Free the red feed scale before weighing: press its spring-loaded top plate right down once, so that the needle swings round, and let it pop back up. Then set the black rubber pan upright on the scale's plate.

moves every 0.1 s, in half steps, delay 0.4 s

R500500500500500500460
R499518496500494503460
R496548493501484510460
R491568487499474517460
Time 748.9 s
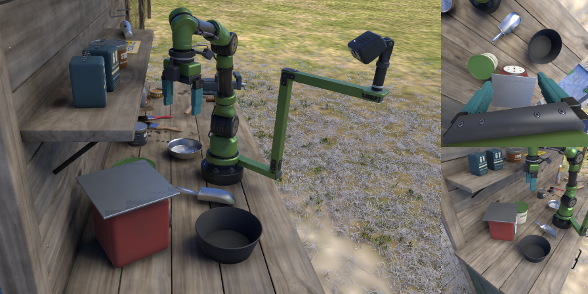C526 R480595502500600500579500438094e508562570

R488574481498468518460
R481572476499468520460
R475566472499468520460
R467560463499466520500
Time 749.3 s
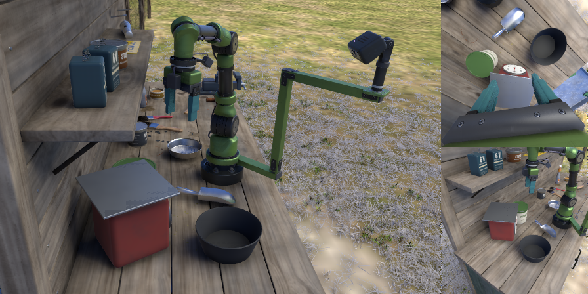C526 R479602501495600500583504445063e508562571

R459556454499466520500
R452558449499472517500
R448566448499482511500
R457570458498490507500
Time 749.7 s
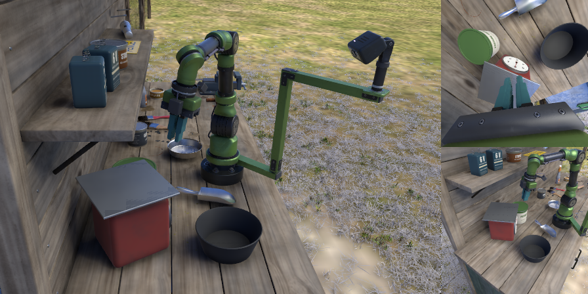C526 R474617495481598496593517467005e509561572

R474568475
R489560488
R496550496
R499532501
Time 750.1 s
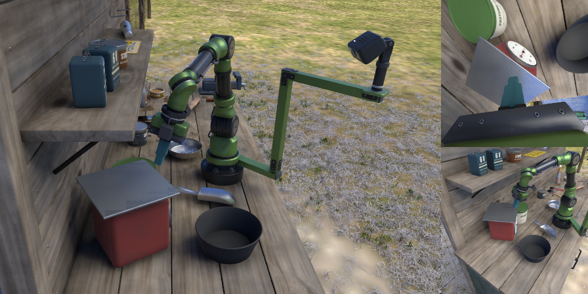C526 R463633484471595492595528485000e505564561

R499520501
hold
hold
hold
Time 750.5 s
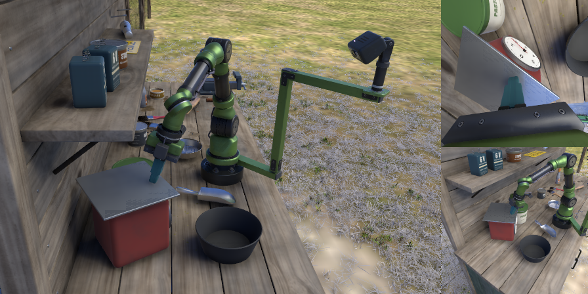C526 R462642482470595491595528485000e503565558

hold
R499550501
R499576501
R500498500500500500505
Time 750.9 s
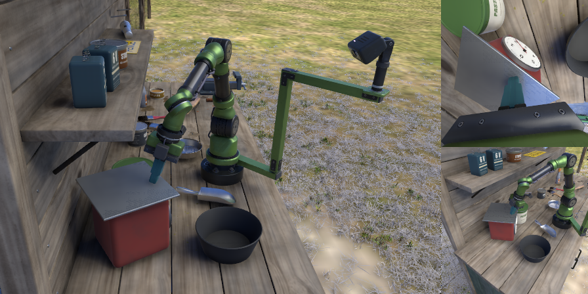C526 R462642482470595491595528485000e503565558

R500498500
R500506500
hold
hold
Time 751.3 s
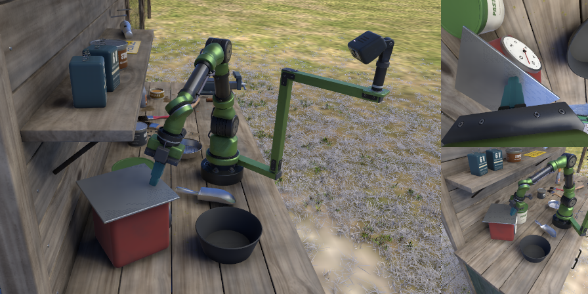C526 R462643482469595490594529485000e503565558

hold
R510486499499500499540
R524456500501500499540
R560446497504496499538
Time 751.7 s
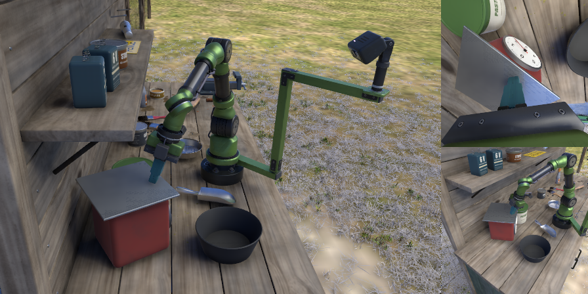C526 R462641482469595491594529485000e503565558

R577446498508492500500
R598468498511490501500
R606492498511490501500
R606512498513490502500
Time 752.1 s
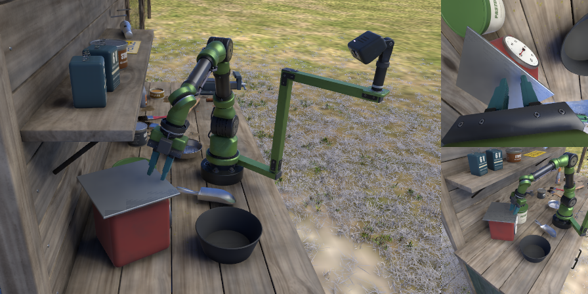C526 R465636482470595492595529485036e504565559

R605526500514488501500
R601538498514488501500
R598548498515488502500
R594558499517488501500
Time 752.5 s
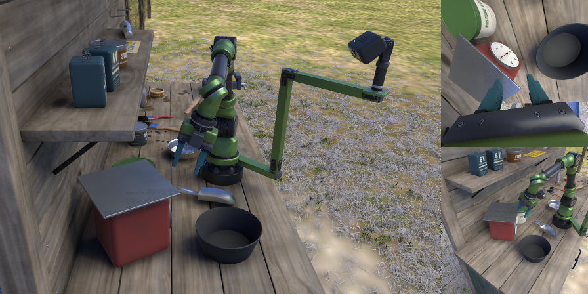C526 R487630481469595497595530495052e509564560

R588564499514488501500
R585568499513488499500
R584568497514488501500
R584568497514488501500
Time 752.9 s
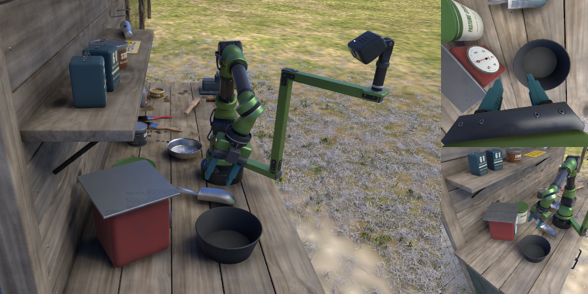C526 R509640481468595505595532507052e512566554

R582566499511490501500
R569558499508492500500
R552544498506494500500
R528524499503496500500
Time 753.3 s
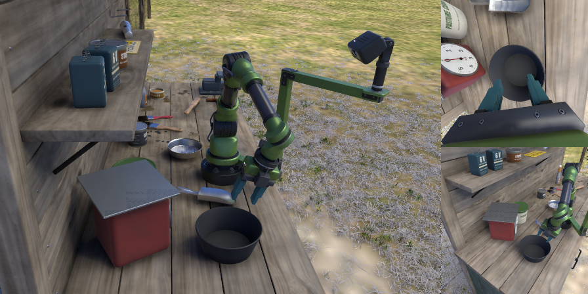C526 R530656480466593513593531521052e520574539

R510508499
hold
hold
R490520504
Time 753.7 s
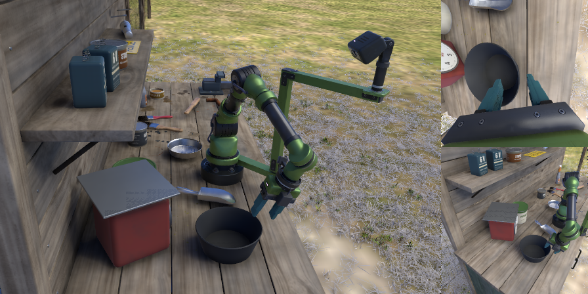C526 R541666480465592516591531527052e525581531

R483544508501500499500
R477560510
R475564511
R477560510
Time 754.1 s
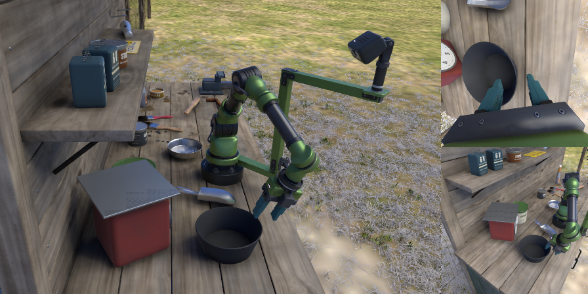C526 R542667480465592516591530527052e526581531

R483548508
R490526504
hold
hold
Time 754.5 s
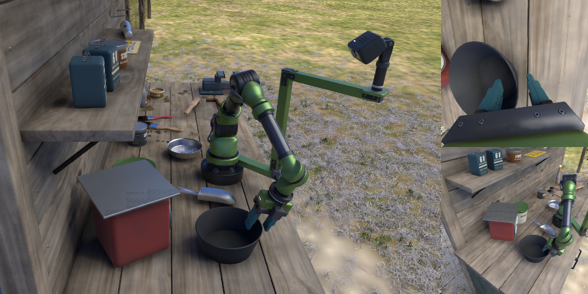C526 R537680483465592517592530527052e524583529

hold
R500500500500500500460
R500500500500500500460
R500500500500500500460
hold
R500500500500500500463
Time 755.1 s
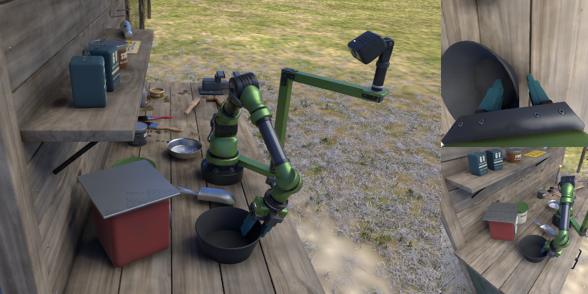C526 R535684483465592517592530527052e523584527

hold
hold
hold
R500484500
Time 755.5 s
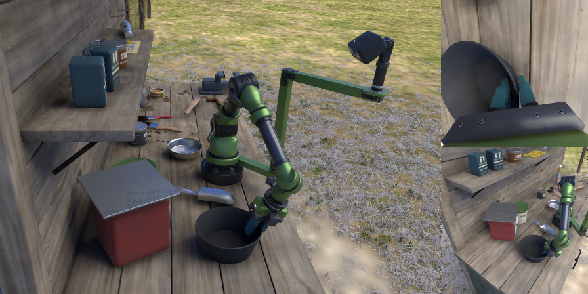C526 R535684483465592517592530527012e523584527

R496454501
R490424501
R489402499
R487392498499498501500
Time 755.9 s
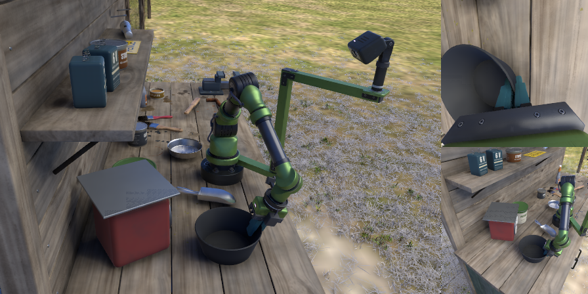C526 R535684483465592517592530527010e523584527

R485390498499496501500
R484392501501494501500
R486392499501494501500
R480394499500494503500
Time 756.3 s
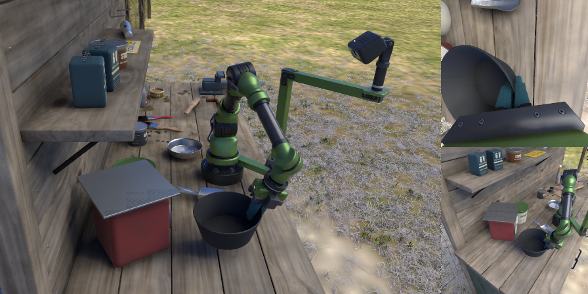C526 R533667483466593517592529527010e521578534

R470398500499494501500
R449410500499494501500
R428426500500492503500
R411448502500492503500
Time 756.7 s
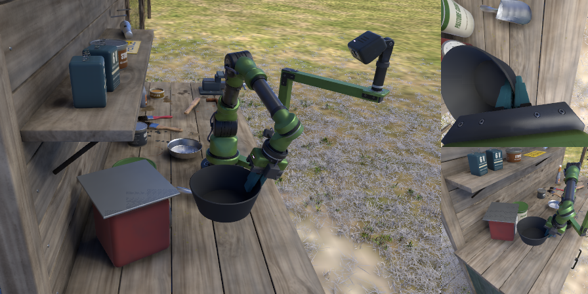C526 R529643483466593516591528531010e519572543

R399472502500494503500
R395490503500494503500
R392500503499492501500
R392502503499492501500
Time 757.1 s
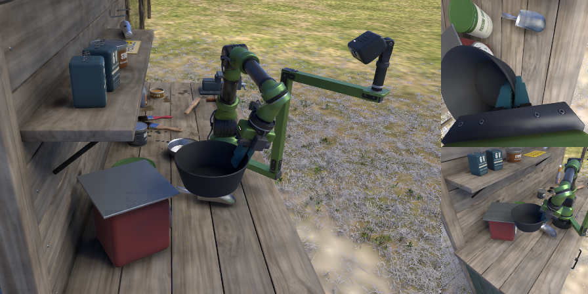C526 R514624484465593513589529537010e515567552

R392504503500494503500
R394504502500496503500
R394504502500494503500
R402502502
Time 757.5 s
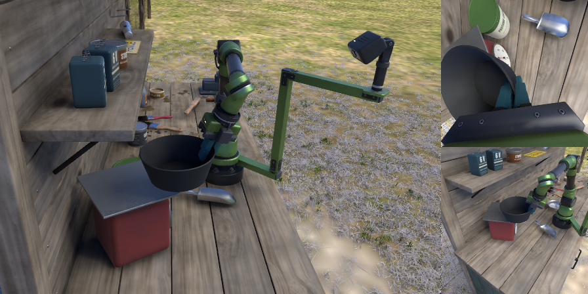C526 R493623485465593511587528541010e511565555

R421502502497498503500
R448500502
R477498502
hold
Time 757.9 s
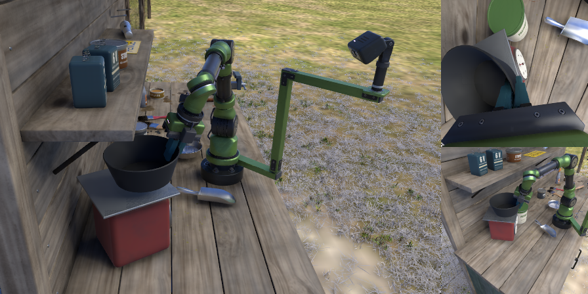C526 R468625486464593510585528545010e505566555

hold
hold
R500522503
R500542506
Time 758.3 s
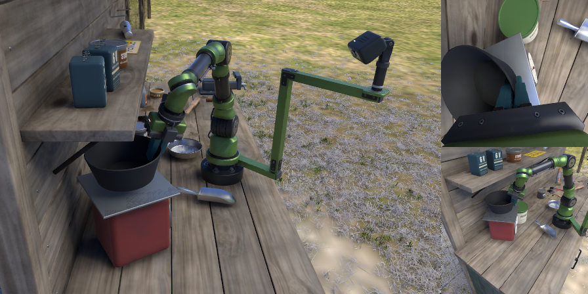C526 R461625486463593509584529545010e503566555

R500542508
R500528506
R500514503
hold
hold
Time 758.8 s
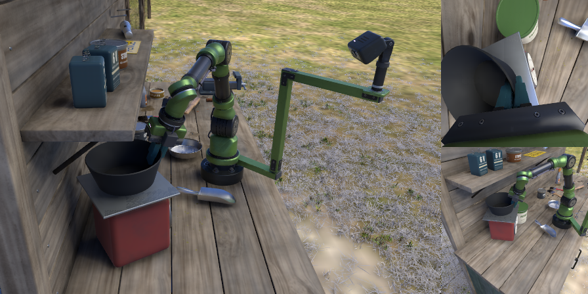C526 R461630487463593509584529545010e503566555

hold
R501504501504500499540
R501504501504500499540
R501504501504500499540
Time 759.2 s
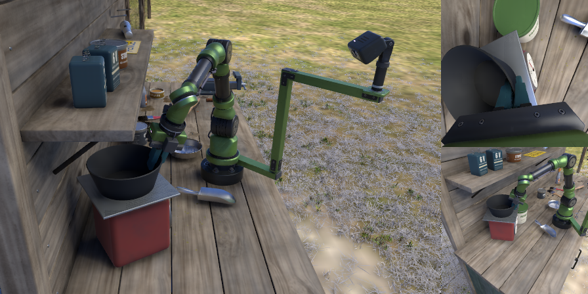C526 R461633487462592507584531545010e504566556

R501504501504500499540
R500502500503500500527
hold
R500500500
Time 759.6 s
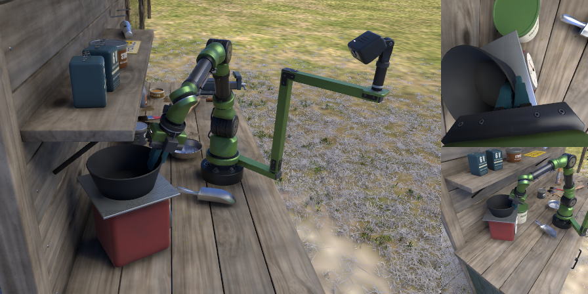C526 R461634487463592507584530545018e504566556

hold
R503492500
R513468496
R524440494
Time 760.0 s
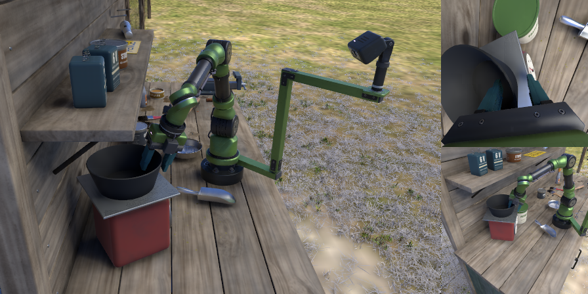C526 R461634487463592509584530545052e504566556

R533420495
R542416502
R551424524
R556440541
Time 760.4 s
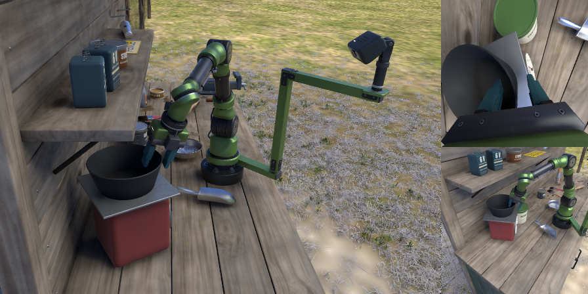C526 R464627487463592509584530545052e505565556

R549460545
R536476537
R520490519
R507498505
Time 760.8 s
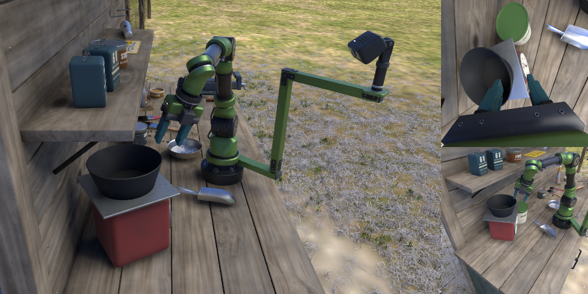C526 R474611491463592509584530545052e508563563

R500500500
hold
hold
hold
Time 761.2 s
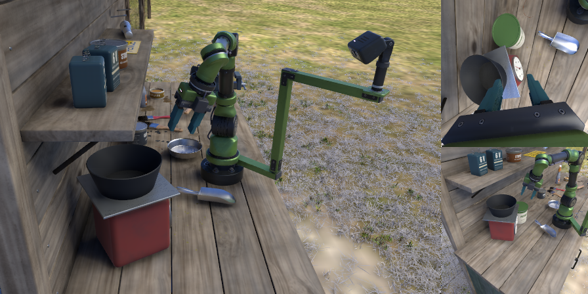C526 R479608496462592509584530545052e510562568

hold
hold
hold
hold
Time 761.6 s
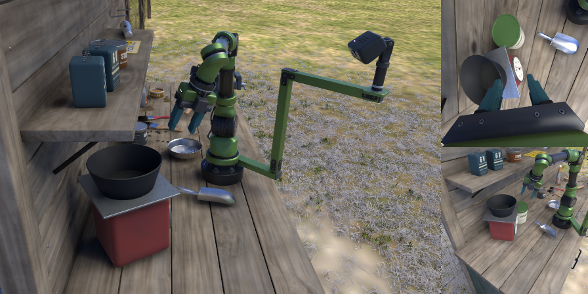C526 R479608496463592509584530545052e510562568

hold
hold
hold
hold
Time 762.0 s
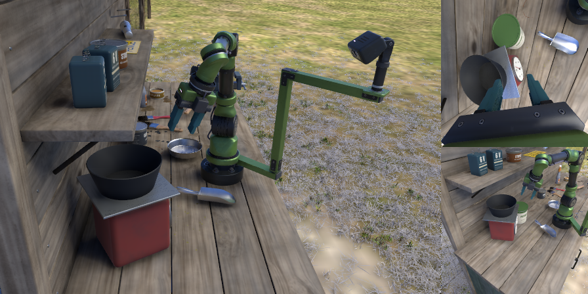C526 R479608496463592509584530545052e510562568

done
